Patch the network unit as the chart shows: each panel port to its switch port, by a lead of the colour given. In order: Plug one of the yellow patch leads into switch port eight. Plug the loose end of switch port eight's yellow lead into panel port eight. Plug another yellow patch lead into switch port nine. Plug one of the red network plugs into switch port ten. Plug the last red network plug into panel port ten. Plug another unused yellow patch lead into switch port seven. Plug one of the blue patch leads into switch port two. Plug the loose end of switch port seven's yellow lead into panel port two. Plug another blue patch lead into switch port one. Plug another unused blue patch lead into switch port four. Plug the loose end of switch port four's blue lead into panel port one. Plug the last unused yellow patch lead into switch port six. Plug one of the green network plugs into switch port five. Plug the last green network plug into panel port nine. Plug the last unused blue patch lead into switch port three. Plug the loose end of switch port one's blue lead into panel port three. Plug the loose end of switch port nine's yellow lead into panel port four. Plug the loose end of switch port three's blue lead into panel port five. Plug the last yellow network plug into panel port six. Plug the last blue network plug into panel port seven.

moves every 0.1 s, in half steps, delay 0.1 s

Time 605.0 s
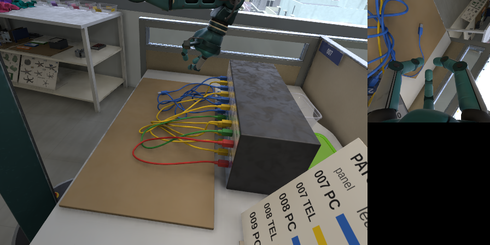C535 R508571447458577548494445583024t500480652i517510652m482510652e468511417

R476502534480446500500
R474502533480446500500
R474504533480446500500
R474502533480446500500
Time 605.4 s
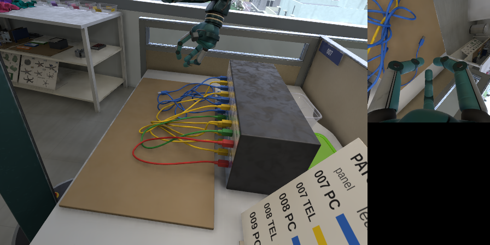C535 R503572453445582516460458581024t500480652i517510652m482510652e469507429

R472502532482448501500
R479502527484456500500
R485502519487466500500
R491500511493478499500
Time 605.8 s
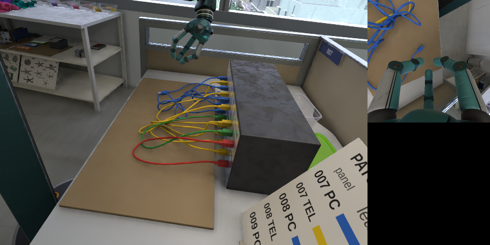C535 R497572458445582483432468566024t500480652i517510652m482510652e467503441

R493500505496490499500
R498500503498496499500
hold
R500500500
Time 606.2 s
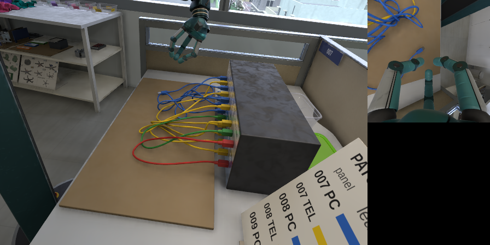C535 R496572460448581473425471559024t500480652i517510652m482510652e465502444

hold
hold
R500504500
R500518500e502514501
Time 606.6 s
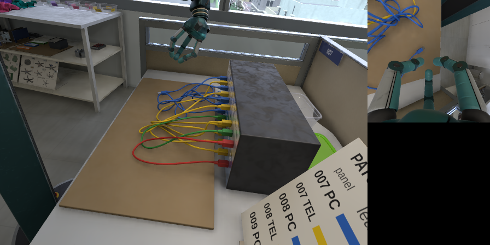C535 R496572460448581474425471559024t500480652i517510652m482510652e465502444

R500534500e502532501
R500548500e503540502
R502550501e505536504
R502544501e503538502
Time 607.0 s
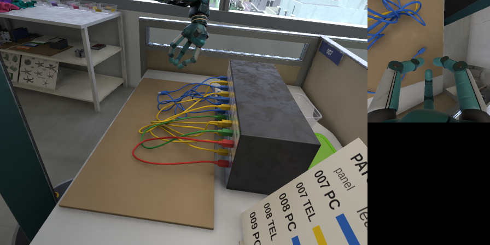C535 R496579460448581474425471559024t500480652i517510652m482510652e466507444

R500540500e500540500
R500538500e498540499
R500528500e495546496
Re495532496
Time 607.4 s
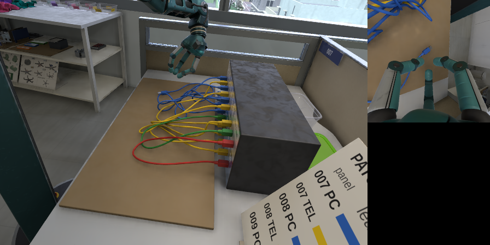C535 R496588460448581474425471559024t500480652i517510652m482510652e466515444

hold
hold
hold
hold
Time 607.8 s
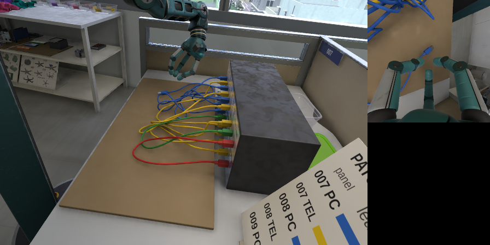C535 R496590460448581474425471559024t500480652i517510652m482510652e465520444

R476528481500504500500
R453554466500506500500
R452560467
R469550481500502500500
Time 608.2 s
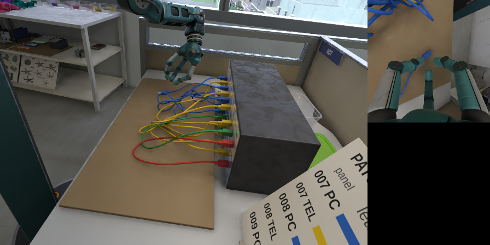C535 R491595456447581475426471561024t500480652i517510652m482510652e461525440

R482542491
R488536496
R496522499
hold
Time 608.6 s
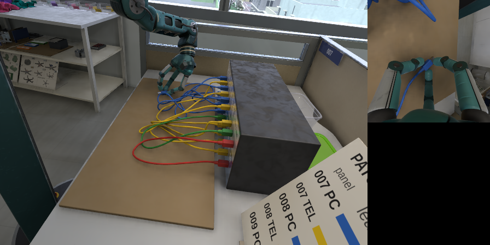C535 R487604453447581475427471562023t500481652i517510652m483510652e459526439

Rt500503501i496498500m504498500
hold
Rt500503501i496498500
Rt500503501i496498500
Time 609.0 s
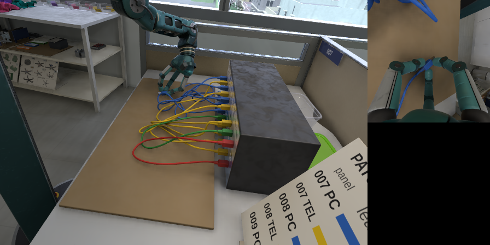C535 R487605453447581475427471562018t500483652i515509652m485509652e459526439

Rt500498500i496498500m499500500
Rt500498500i496498500
Ri496498500
Rt500498501i496498500
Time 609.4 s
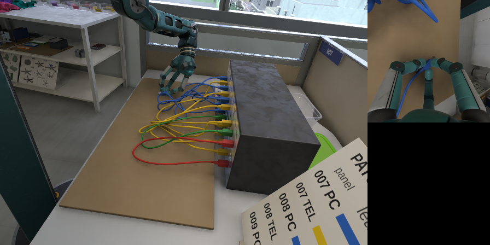C535 R487605453447581475427472562014t500483651i511506652m485508652e459526439

Rt500501500i497498498m503498499
Rt500504499i493496496m507496497
hold
R495510503
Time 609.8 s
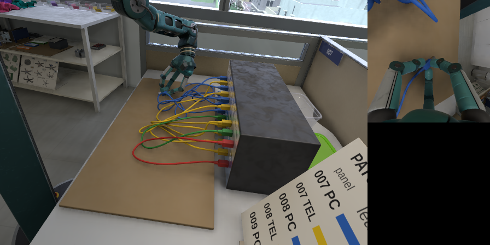C535 R487605453447581474427471562013t500483651i510506652m486508652e459526439

hold
hold
R495512503
hold
hold
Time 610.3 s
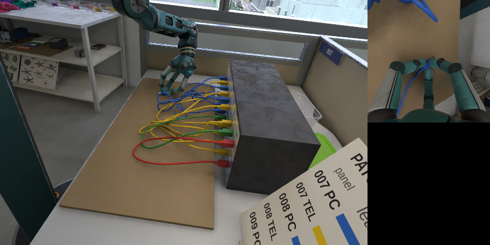C535 R487605453447581474427471562012t500484651i510506652m487508652e460526439

R495510503
R495502503e498494499
R496488502e498478499
R499468502e498462499
R500450500t500506497m507496496e497460498
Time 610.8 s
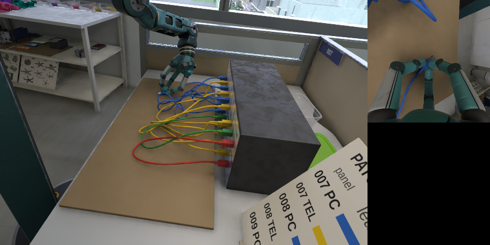C535 R486604453447581475427471562009t500483652i506504650m487507652e459524439

R498444499t500507497m509494496e494462495
R498448499t500508497i498499499m510493495e495462496
R500456500t500508497m509493495e500456500
R500458500m509493494e502454501
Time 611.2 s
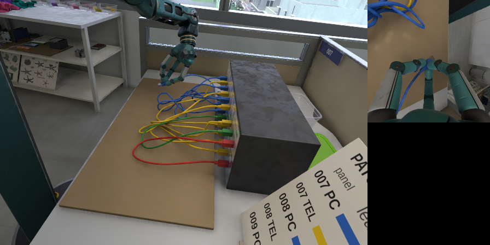C535 R486593453447581475427471561007t500484652i505503650m488507652e458515438

R502456501m509493494e502454501
R500458500i499499500m509492494e502456501
R498466499m509492494e506452505
R500482500i500499500m509492494e508460506
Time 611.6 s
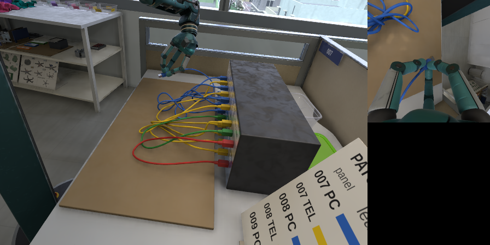C535 R486583453447581475427471562007t500484652i504502650m488507652e459506439

Rt499508496m508491494
Rt499508496m508491494
Rt499508496m508491494
R500498500t499508496i501500501m508490494
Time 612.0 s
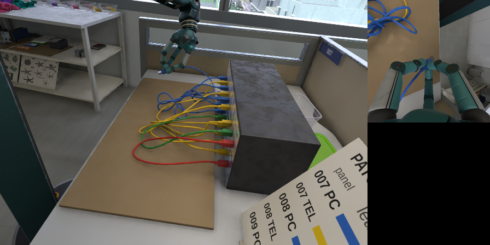C535 R486581453447581475427471562007t500484652i504502650m488507651e460501439

Rt499509496m509490494
R497498500500504500500t499509496i501500501m509490494
R497498500502512501500t499509496m509490494
R496498502502524501500t499509496m509490494
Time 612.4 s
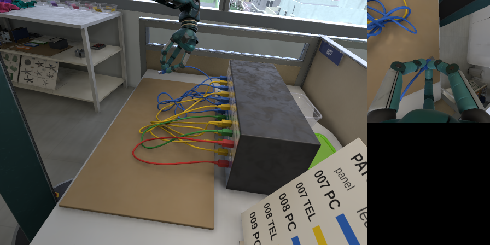C535 R486581453446581476427471562007t500484652i505503651m488507652e460501439

R495496503500534500500t499509496m509489494
R493496505500544500500t499509496m509489494
R492496504499550502500t499509496m509489494
R492496501499556502500t499509495m509489493
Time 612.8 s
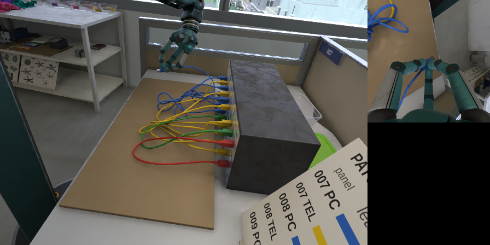C535 R485581455442581490444470577007t500484652i505503651m488507652e461501437

R492496501500556500500t499509496m509489493
R494500501502556501500t499509496m509489493
R494504501500556503500t499509496m509489494
R497508500500556503500t499509496m509489494
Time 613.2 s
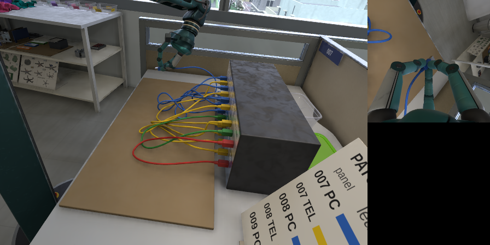C535 R483580456442581514480470593007t500484652i505503651m488507652e462503431

R497512500502556504500t499509496m509489494
R499514502505556504500t499509496m509489493
R499516502505556504500t499509496m509489493
R498516499505556504500t499509496m509489493
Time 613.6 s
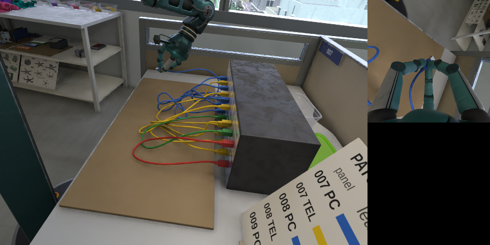C535 R483582457452579538521469593007t500484652i505503651m488507652e460506424

R497512498506556502500t499509495m509489493
R492508497507556501500t499509495m509489493
R489504494508556499500t499509496m509489494
R487496490508556499500t499509496m509489494
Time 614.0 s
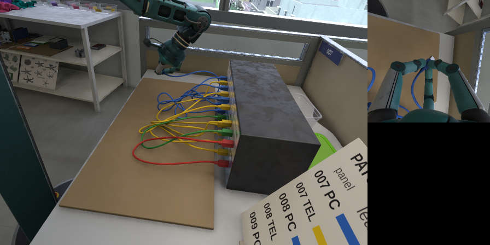C535 R483585457471576557557466575007t500484651i505503651m488507652e452512416

R487486487506556499500t499509496m509489494
R488480483504556501500t499509496m509489493
R490476480506556502500t499509496m509489493
R493474474506556505500t499510495i499499499m510488492
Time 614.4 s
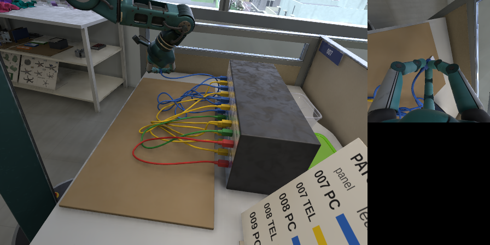C535 R481582455498574567582463543008t500484651i505503651m488507652e435517408

R495474471506556505500t499511494i498498498m512487491
R499478466508556503500t499510495i499499499m510488492
R500482462507556501500t499511495m511487492
R503486454507556498500t499509496m509489493
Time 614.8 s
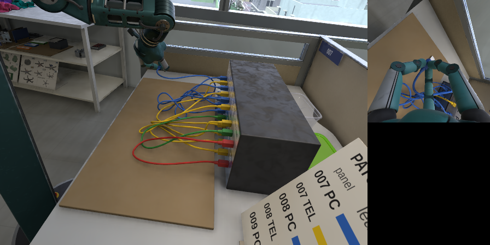C535 R481577448524571566593465504007t500484651i505503650m488507651e419519405

R505486445505556497500t499508496m509489493
R510486436502558497500i501500500m509490493
R513486429501558498500t499509495m509489493
R519490418500556500500t499511495i499499500m511488492
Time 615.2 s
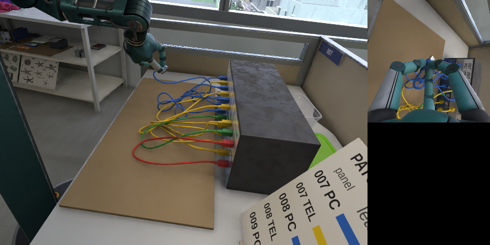C535 R483574436550568553586464464007t500484651i505503650m488507651e405517407

R523492409500556500500t499512494i497498499m512487491
R530494404498556499500t499512494m513486490
R536496399498554499500t499511494i497498498m512486490
R543500397500550500500t499511495m512487491
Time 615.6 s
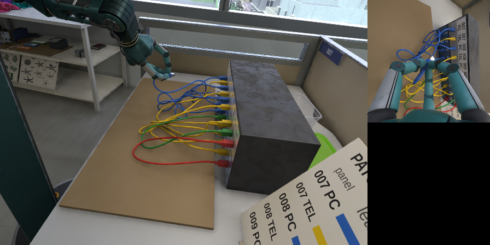C535 R489572417568568528564464432007t500484651i505503651m488507651e401516413

R551502400500546500500t499511495i498498499m511487492
R563502407497542500500t499511494i499499499m511487491
R577504415497536500500t499512495m512486491
R589508430500526500500t499510495i499499500m511487492
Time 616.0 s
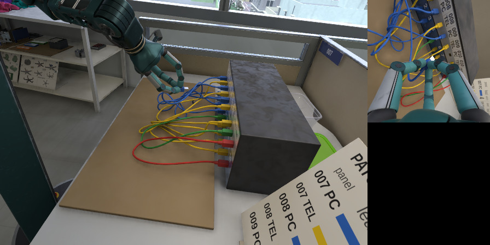C535 R500572395573568504538464415007t500484651i505503650m488507651e409517412

R598512447500518500500t499511495m512487491
R587522467499512502500t499511494i499499499m512486490
R564534484t499512494i499499499m512486490
R537534496t499511494i499499499m511486491
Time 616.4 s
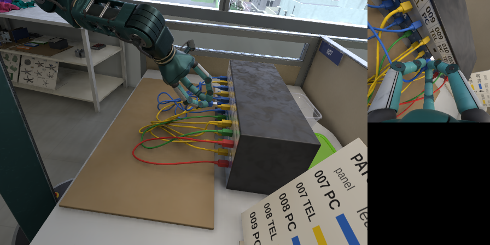C535 R520575383572569492524464410007t500484651i505503651m488507651e425518402

R517524498t499511494m511486491
R506512499t499511494m511486491
R502504501t499507497i501500501m507490495
Rt499507497m507490495
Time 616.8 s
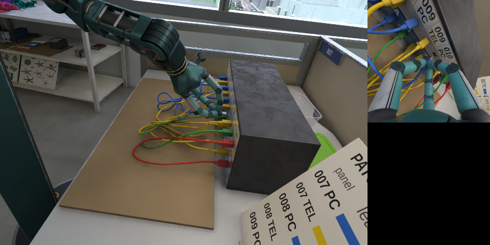C535 R525580382572569492524464410007t500484651i505503650m488507651e431518400

Rt499508496m508490494
Rt500505498i497498498m505495497
Rm505495497
Rm506494497
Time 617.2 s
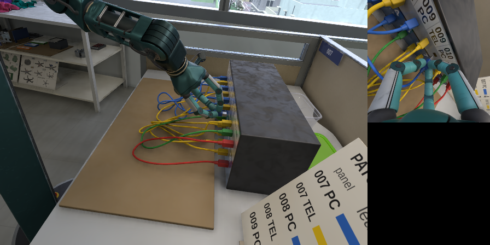C535 R525580382572569492524464410008t500484651i505503651m487507651e431518400

Ri501501500m505494496
Rm506493496
Rt499507497i499499499m508491495
Rt500506497i497498498m507493496
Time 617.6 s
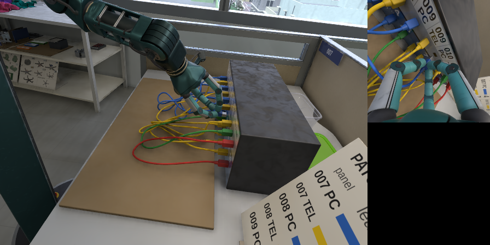C535 R525580382572569492524464410007t500484651i504502650m487507652e431518400

Rm507493496
Ri500500501m506493496
Rt499507497i499500500m508492495
Rt499509496i497498498m510490493
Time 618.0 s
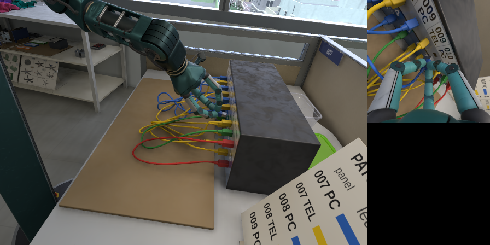C535 R525580382572569492524464410006t500484651i503502649m487507652e431518400

Ri496498497m510490493
Rt499509496m510490493
Rt499509496m510490493
Rt499509496m510490493
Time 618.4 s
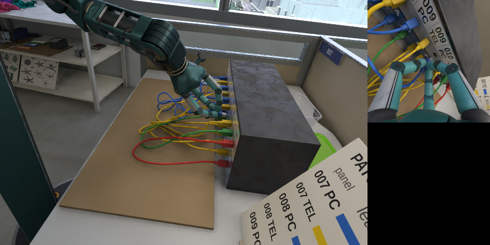C535 R525580382572569492524464410005t500484651i502501649m487507651e431518400

Rt499509496i498499499m510490493
Rt499509496m510490493
R503500500499500494500t499509496m510489493
R506502499499500489500t499509496m510489493
R506504499498500486500t499509496m510489493
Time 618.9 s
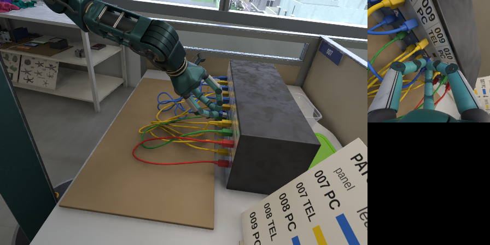C535 R526580382574567492523463410005t500484651i502501648m488507651e430518400

R504504498497502485500t499509496m510489493
R507502498499502489500m510489493
R507500498m510489493
R510500497m510489493
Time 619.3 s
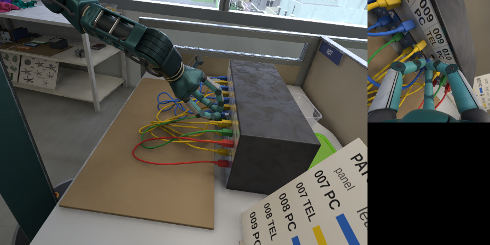C535 R527581382580560490519460410005t500484651i502501648m488507651e429518400

R511500499i499499500m510489493
R511500499m510489493
R511500499t499510495i498499499m511488492
Rt499512494i496498497m513487491
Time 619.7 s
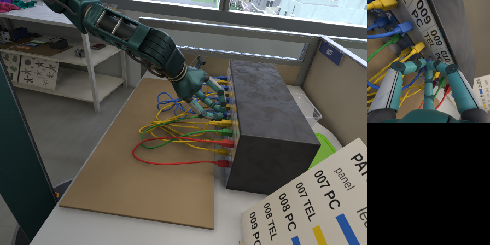C535 R528581381580560491519460410005t500484651i503501649m488507651e431518400

Rt499513493i494497496m514486490
Rt499513493i493496496m515486489
R507500498t499513493m515486489
Rt499513494m515486489
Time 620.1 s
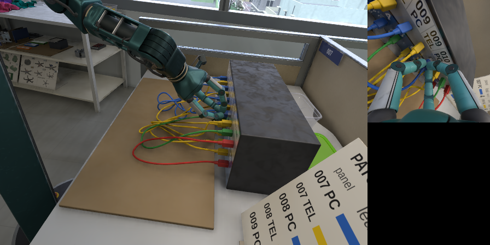C535 R529581381580560491519460410005t500485651i502501649m488507651e431518399

Rt499513494m515486489
Rt499513493m515486489
Rt499513493i494497496m515486489
Rt499513493m515486489
Rt499513493m515486489
Rt499513494m515486489
Rt499513494m515486489
Rt499513494m515486489
Rt499513493m515485489
Rt499513493m515485489
Rt499513493m515485489
R508502499t499513494i495497497m515486489
R510502497t499513494m514486489
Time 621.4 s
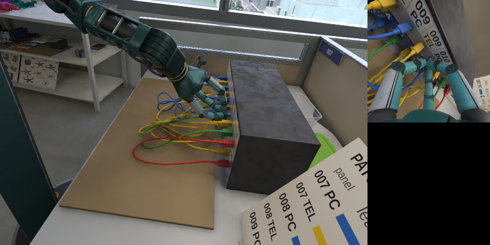C535 R529581381580560491519460410005t500485651i502501649m488507651e431518399

Rt499513494m515485489
R507500498t499514493m515485489
Rt499514493m515485489
Rt499513493m515485489
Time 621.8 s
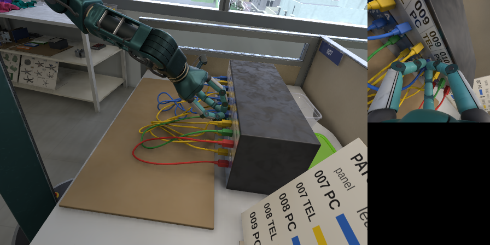C535 R529581381580560491519460410005t500485651i502501649m488507651e432518399

Rt499513493m514485489
Rt499513493m514485489
Rt499513493m514485489
Rt499513493m515485489
Rt499512494m515488490
R504502498t500506498i498499499m507493496
R501500498t500499500i501500500m500500501
R497502500m499500500
R493506502498500499500t500499499i502501500m499501499
